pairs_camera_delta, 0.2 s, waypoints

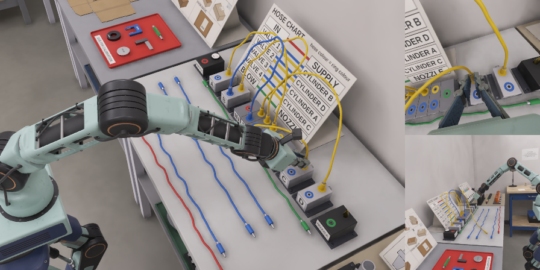R 285 73 1294, 63 21 75, 45 68 -57, 12. Base. Camera 1121, 0 -65 -76

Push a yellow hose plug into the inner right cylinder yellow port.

position x=-2 y=+4 z=+4 rotation rx=+0.1 ry=-0.1 rz=+0.1 grip=-12 | base forward=+0 left=+0 turn_left=+0.0
